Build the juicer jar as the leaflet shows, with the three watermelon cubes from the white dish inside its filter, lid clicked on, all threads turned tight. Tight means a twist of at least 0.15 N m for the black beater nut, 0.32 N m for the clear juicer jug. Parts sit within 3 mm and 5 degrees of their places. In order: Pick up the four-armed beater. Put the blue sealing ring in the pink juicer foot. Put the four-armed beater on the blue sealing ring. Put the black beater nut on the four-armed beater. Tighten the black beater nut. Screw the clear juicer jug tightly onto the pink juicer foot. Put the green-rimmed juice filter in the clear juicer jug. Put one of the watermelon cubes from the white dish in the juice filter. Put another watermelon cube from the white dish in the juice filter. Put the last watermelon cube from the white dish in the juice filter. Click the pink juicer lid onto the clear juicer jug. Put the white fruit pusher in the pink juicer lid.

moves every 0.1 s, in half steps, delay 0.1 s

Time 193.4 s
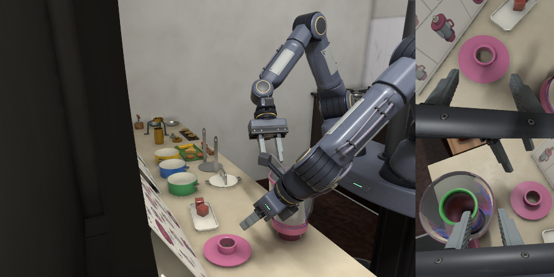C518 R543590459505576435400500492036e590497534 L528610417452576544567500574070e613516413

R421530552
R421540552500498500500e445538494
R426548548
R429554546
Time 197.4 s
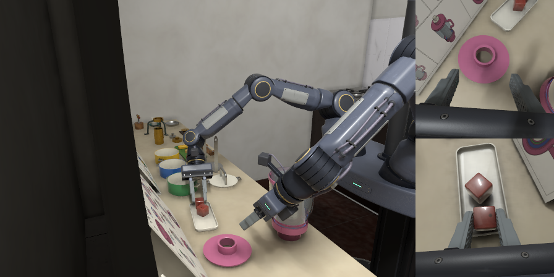C518 R492638489508577436401500487030e550546537 L528610417452576543567500574070e613516413

R503498500498500501497
hold
R501492502500500500497
R503486500
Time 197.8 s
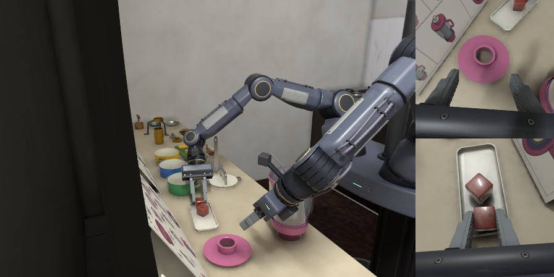C518 R493638489508576436401500488029e551546537 L528610417452576543567500574070e613516413

R507472502
R512460506
R520442507
R530432507500502500500e527434500
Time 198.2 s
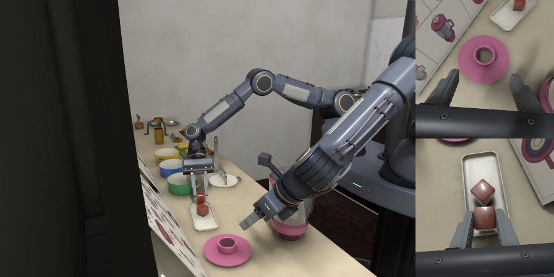C518 R496627490507576436401499488029e553538538 L528610417452576544567500574070e613516413

R538422501
R542420493
R548420484
R552422476500502500500
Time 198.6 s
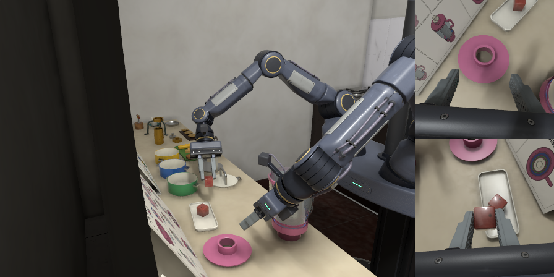C518 R505611488507576436401499489029e562521538 L528610417452576544567500574070e613516413

R555428466
R559432458
R561438451500500497500
R563444450
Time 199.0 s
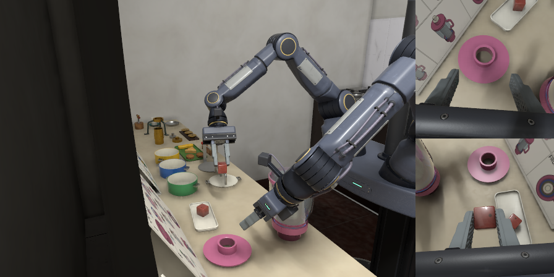C518 R515599480506577436400500490029e573508537 L528610417452576544567500574070e613516413

R566450448500502500500
R570456447
R575462446
R576468445
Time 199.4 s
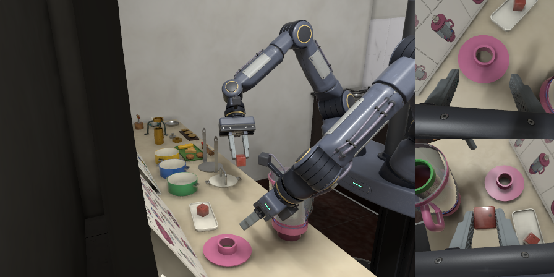C518 R532588466505577436400500491029e585499536 L528610417452576544567500574070e613516413

R579474445499502498500
R583478445
R585486446
R583496450500502500500e541486481
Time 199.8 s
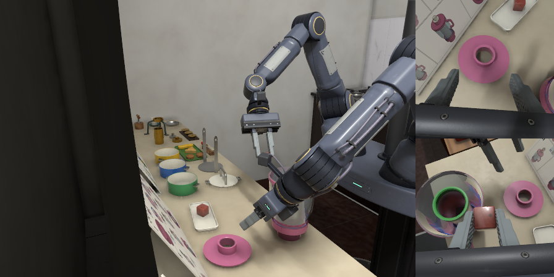C518 R547585456505576436400500492029e594494534 L528610417452576544567500574070e613516413

R571510459
R557522469
R540534480
R523540490
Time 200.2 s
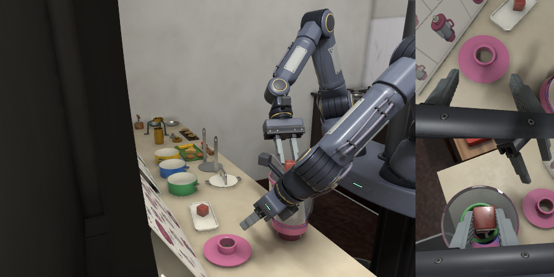C518 R560591448505577436400500493029e598494530 L528610417452576544567500574070e613516413

R512542499
R506536501
R501526502
R501516502
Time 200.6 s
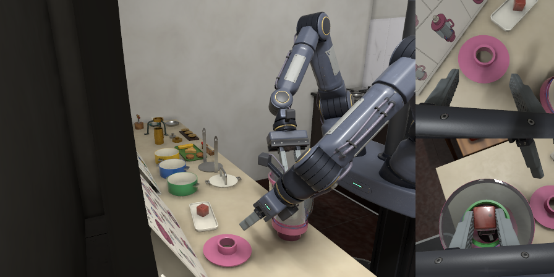C518 R561598447505577436400500493029e593497528 L528610417452576544567500574070e613516413

R501506502
hold
hold
hold
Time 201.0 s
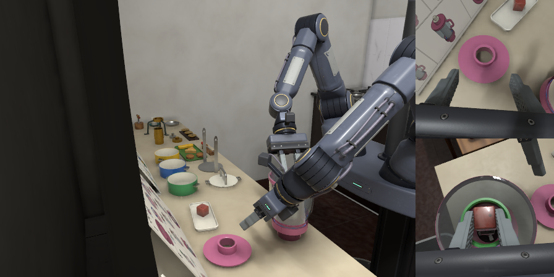C518 R561599447505576436400500493029e593497528 L528610417452576544567500574070e613516413

R501498502500500500507
hold
hold
hold
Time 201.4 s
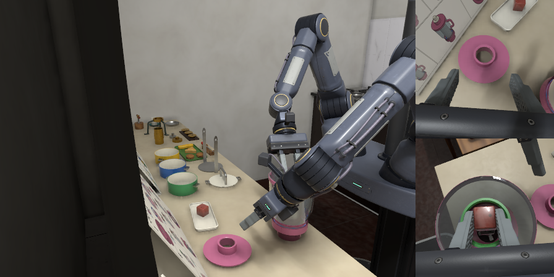C518 R561598447505577436400500493032e593497528 L528610417452576544567500574070e613516413

hold
hold
R502494503
R502488503
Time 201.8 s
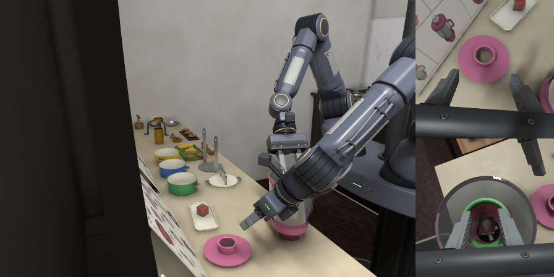C518 R561598447505577436400500493036e593497528 L528610417452576544567500574070e613516413

R498478504500502500500
R492466506500504500500
R481462512500506500500
R467464520501510502500
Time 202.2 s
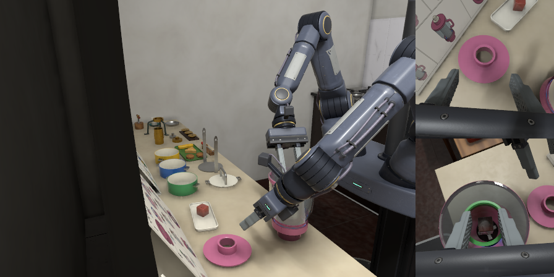C518 R558591449502577436400500497036e597495530 L528610417452576544567500574070e613516413

R447472530503516500500
R434484535503520500500
R423500541503522500506
R421514542502524499500
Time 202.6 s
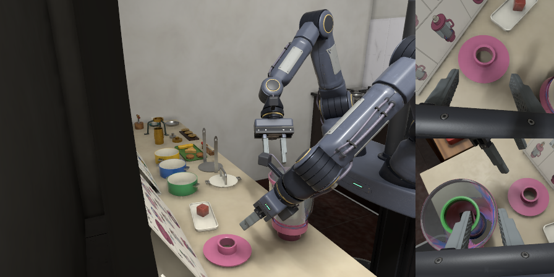C518 R543589457493578438401500512036e597494531 L528610417452576544567500574070e613516413

R421530542502524499500
R423542541501524502500
R426550538501524502500
R429554536501526502500
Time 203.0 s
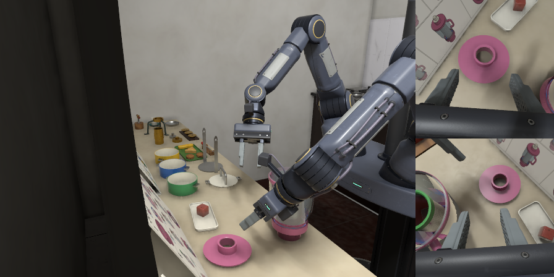C518 R528598464483579440404500528042e588499530 L528610417452576543567500574070e613516413

R435558534500524500500
R438562534498524501500
R438562534500524503500
R438564534500524503500
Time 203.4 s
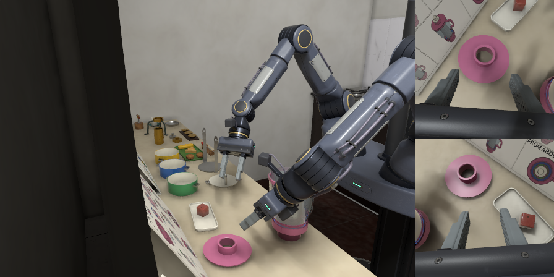C518 R514611471472579445410500545042e577507530 L528610417452576543567500574070e613516413

R441562532497524502500
R443564531497524502500e444554515
R448560527497522502500
R459550519497518502500
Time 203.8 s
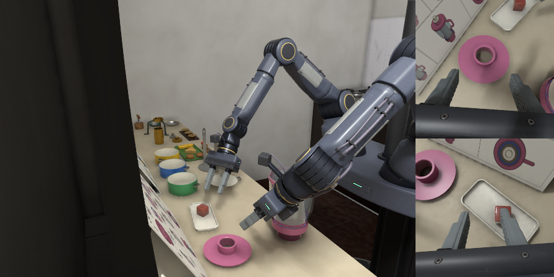C518 R500627478461577449420500561042e565518533 L528610417452576543567500574070e613516413

R471540514498514501500
R482526509498510501500
R492512503498506501500
hold
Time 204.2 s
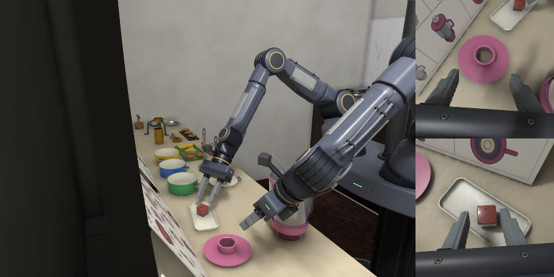C518 R496632480458576451425500566042e560525538 L528610417452576543567500574070e613516413

hold
hold
hold
R500504497
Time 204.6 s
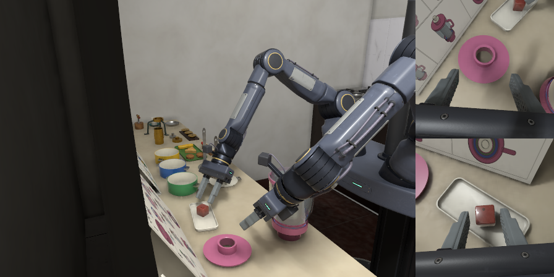C518 R496632479458576451425500566042e559525539 L528610417452576544567500574070e613516413

R498512497
R496520495
R495526494
R496522495
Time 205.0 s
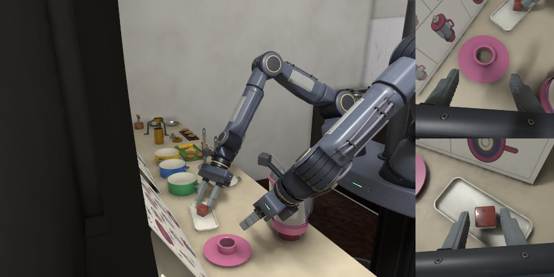C518 R495637478458576451425500566042e557529539 L528610417452576543567500574070e613516413

R499514498
hold
R503502500
hold
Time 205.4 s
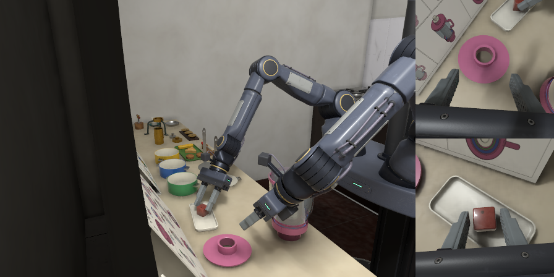C518 R495638477458576451424500566042e556531539 L528610417452576543567500574070e613516413

R503500500500500500497
hold
hold
hold
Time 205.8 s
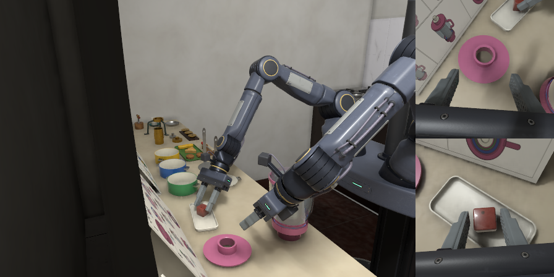C518 R495638477458576451424500566039e556531539 L528610417452576544567500574070e613516413

R504500502498500501497
hold
R502498503500502500497
hold
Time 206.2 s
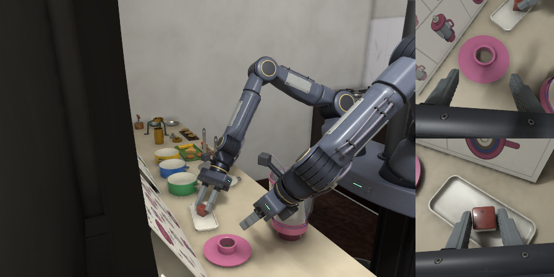C518 R495638477457576451425500566033e555532541 L528610417452576543567500574070e613516413

R503498500500500500497
hold
R504500502500500500497
hold
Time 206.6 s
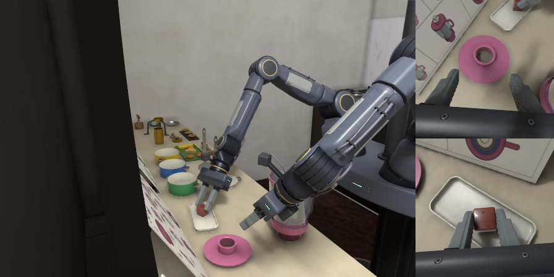C518 R495638477457576451425500566030e555532540 L528610417452576544567500574070e613516413

R504498502500500500497
R504492502
R508480497500496500497
R515466494500494500500
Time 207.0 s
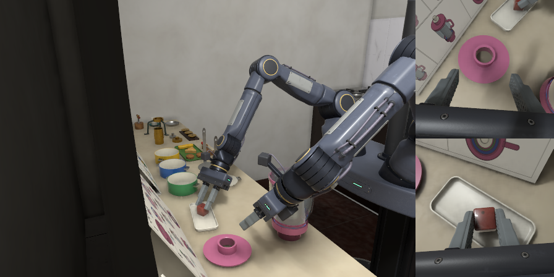C518 R495636477458576451424500565029e557529537 L528610417452576543567500574070e613516413

R526450491502490499500
R536440488503486500500
R544428479503480500500
R550424477503478498500
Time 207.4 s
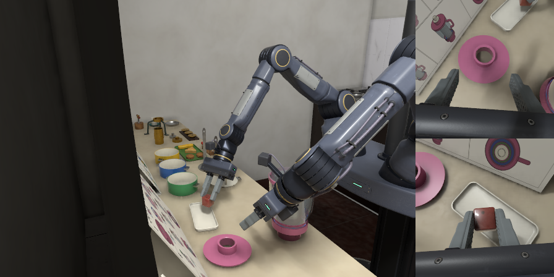C518 R502624474463577448418500557029e566518531 L528610417452576544567500574070e613516413

R554420475503478498500
R555422476502478499500
R555422476502478499500
R552426476502478499500
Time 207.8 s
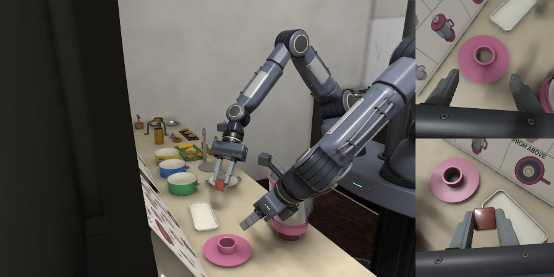C518 R515605468475578443409500541029e579506527 L528610417452576544567500574070e613516413

R558428474500476500500
R564432472500476500500
R570438470499476498500
R576444468499476498500
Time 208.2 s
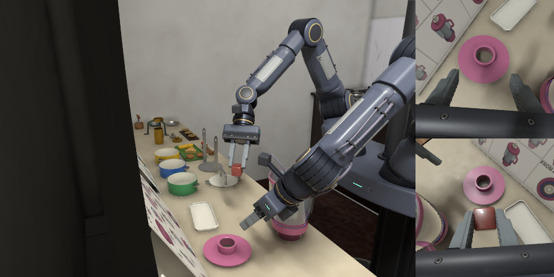C518 R529591461485578440403500524029e590498529 L528610417452576544567500574070e613516413

R582454466500476500500
R586466465498476501500
R589480465497478500500
R588492467497478500500
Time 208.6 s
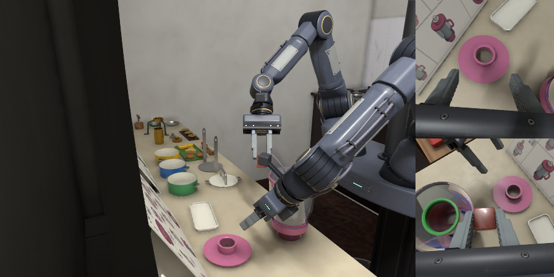C518 R547585453496578437400500507029e598493531 L528610417452576544567500574070e613516413

R580506470497480500500
R569518475497482500500
R550528483497486500500
R533536490497490500500e484512485
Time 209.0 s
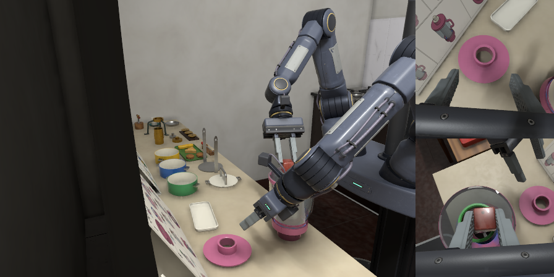C518 R559589448503577436400500496029e599493530 L528610417452576544567500574070e613516413

R518540497
R507538500
R501530502
R500520503
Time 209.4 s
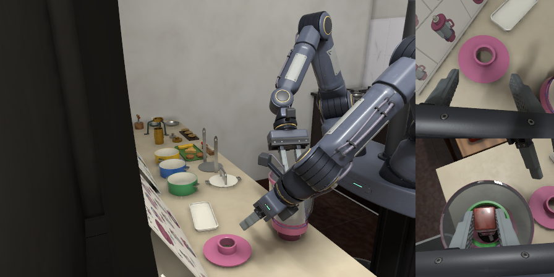C518 R561597447504576436400500494029e594496528 L528610417452576544567500574070e613516413

R500510503
R501504502
hold
hold
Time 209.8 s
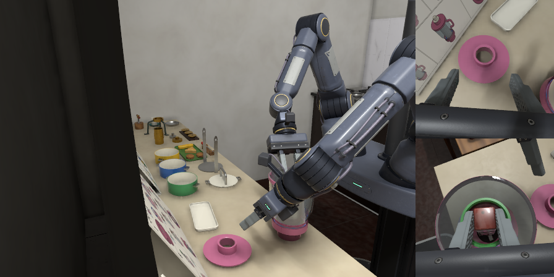C518 R561599447504576436400500494029e593497527 L528610417452576544567500574070e613516413

hold
R502498503500500500507
hold
hold
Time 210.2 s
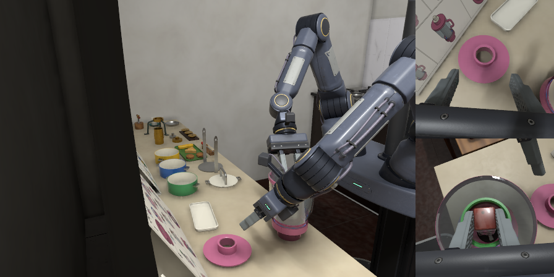C518 R561599447504576436400500494029e593497527 L528610417452576544567500574070e613516413

R501498502
hold
hold
R501494502 L499502506
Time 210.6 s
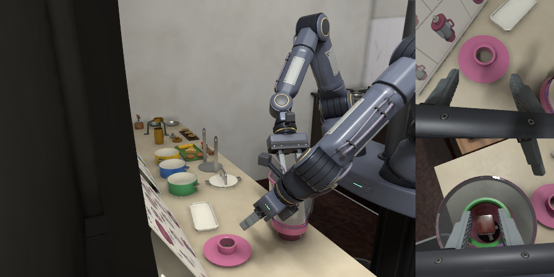C518 R561598447504576436400500494036e593497527 L528610417452576543567500574070e613516413

R501488502 L494510509
R498478504 L486522515
R493468510500504500500 L475538524
R482464519503510498500 L467552532
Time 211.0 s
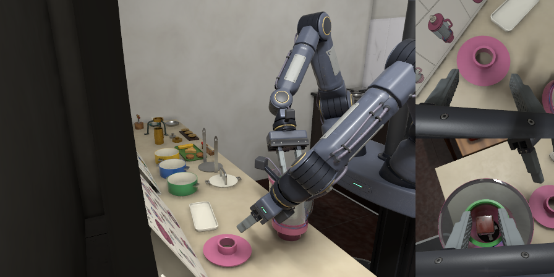C518 R560593449503577436400501496036e596495529 L524617421452576544568500574070e609520414

R468468531506516498500 L463560538
R457476543508522497500 L464560535
R447484553509526496500 L467556532
R441492557510528497510 L476540525
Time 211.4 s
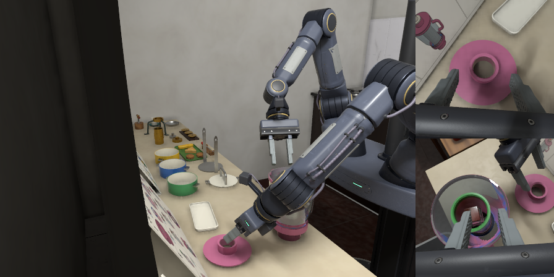C518 R551589457496580440401503510036e601493531 L517629427453576544568500574070e600530415

R439496559509530498500 L485526516
R437500560509532498500 L493512508
R434502562509532498500
R436504561506532498500
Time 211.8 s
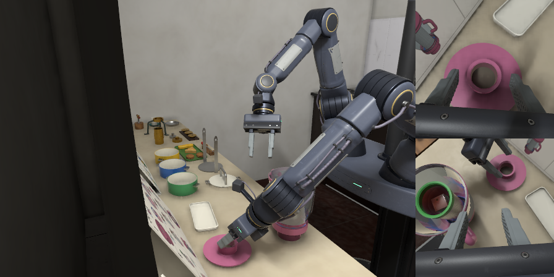C518 R537589469485584448406503533046e601492531 L514633429452576544567500574070e598534416

R434506565507534500500
R434508565506534501500
R433508563506534501500
R432510566506534501500
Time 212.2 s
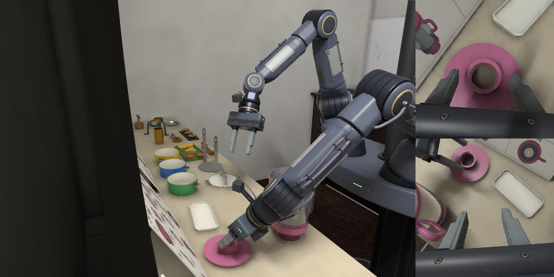C518 R520591485471586458419502559046e599494529 L514633429452576544567500574070e598533416

R432512566504536502500
R434512565502536503500
R434512565501534504500
R435512564501534504500
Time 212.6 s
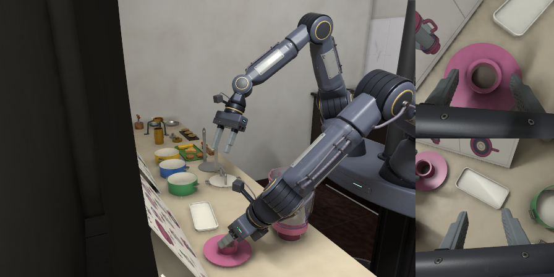C518 R506594499460586468437499578046e593497526 L514633429452576543567500574070e598533416

R437510563501534504500
R435512564499534506500
R439510561498532507500
R440510560498532507500
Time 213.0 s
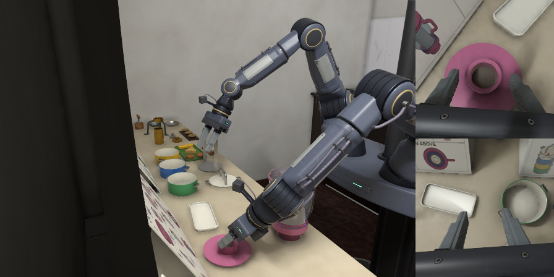C518 R492597513450584479459498591046e587502524 L514633429452576543567500574070e598533416

R439510561499532508500
R439508561497532510500
R439506561497532510500
R442504556496530508500
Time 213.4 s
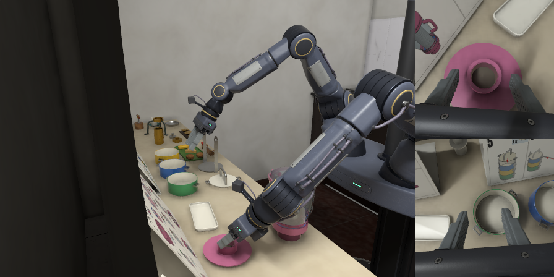C518 R480599524443581489479498598046e579509522 L514633429452576543567500574070e598533416

R450504550496526508500
R463502538496518508500
R476500525498512507500
R488498514
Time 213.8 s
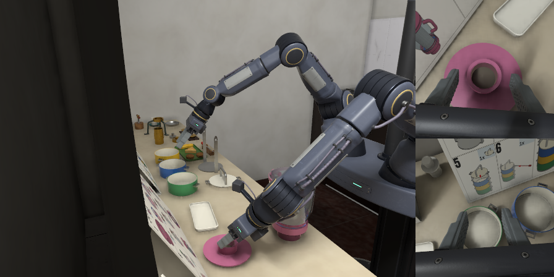C518 R471600533438578496493500600046e574514522 L514633429452576543567500574070e598533416

R498498507501502502500
hold
hold
hold
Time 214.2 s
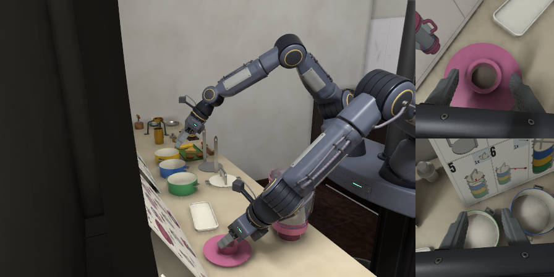C518 R470600534437578497494500600046e574514521 L514633429452576543567500574070e598533416

hold
L501504502
L500508503
L498514504
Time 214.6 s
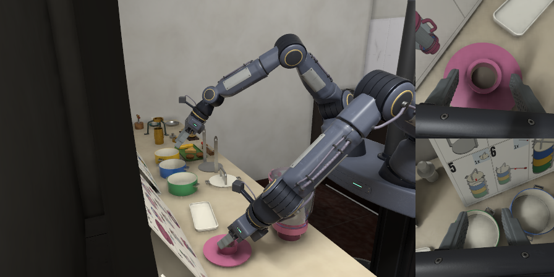C518 R470600534437578497494500600046e574514521 L514634430452576544568500574070e598534416

L496520505
L495524506
L495522506
L496516505
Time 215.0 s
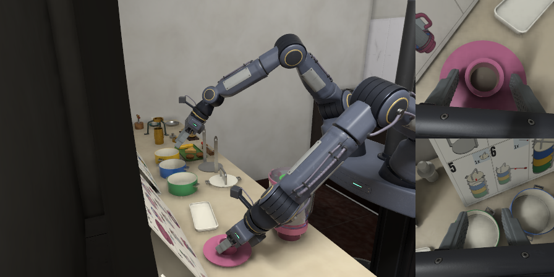C518 R470600533437578497494500600046e574514521 L513639431452576544568500574070e596538416

L501510504
hold
hold
L500498500
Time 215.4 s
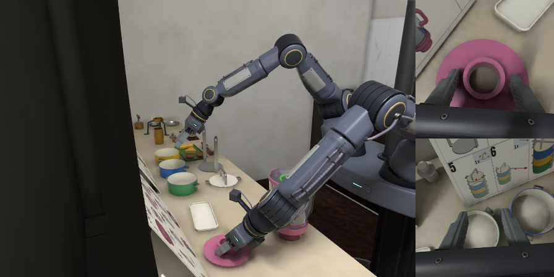C518 R470600534437578497494500600046e574514521 L513640431452576544567500574070e595539416

L500498500500500500460
L501498502500500500460
L501498502500500500460
hold
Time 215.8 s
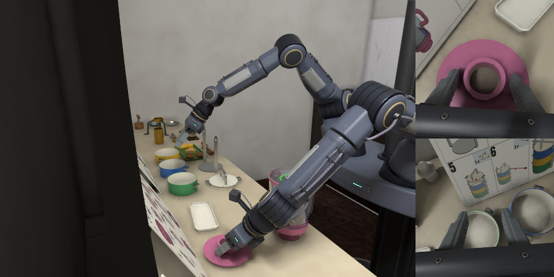C518 R470600534437578497494500600046e574514521 L512640431452576544567500574053e595540416

L503498500500500500460
L503498500500500500490
L503494500500500500490
L501488502500500500490
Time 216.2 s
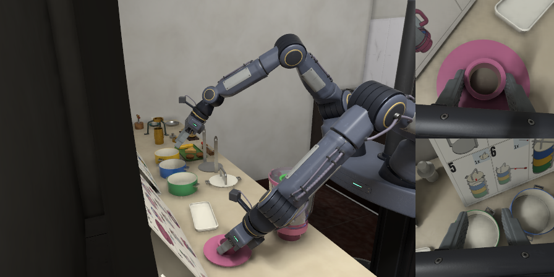C518 R470600533437578497494500600046e574514521 L513640431452576544567500574053e595539416

L503472500
L503452500
L507430502
L510410503
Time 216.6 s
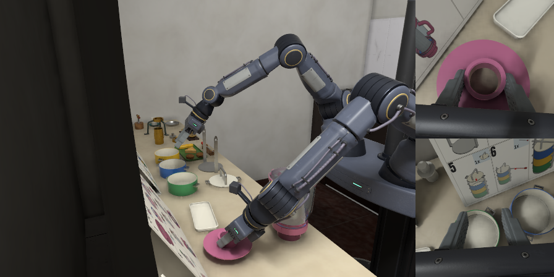C518 R470600533437578497494500600046e574514521 L513630431452576544567500574053e598532417

L512400503
L516396505
L523398508500500500500
L527402510
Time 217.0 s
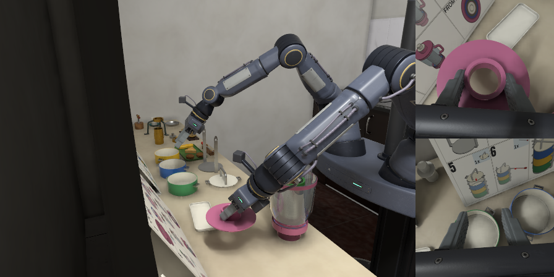C518 R470600534437578497494500600046e574514521 L517606432452576543567500574053e606517422

L535406514500498500500
L546410518
L558424524
L569440528
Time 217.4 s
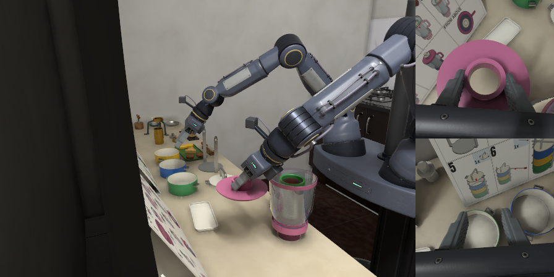C518 R470600534437578497494500600046e574514521 L526590436451576543566500575053e620503426

L577460532
L585478536
L589494538500500500500
L589506538
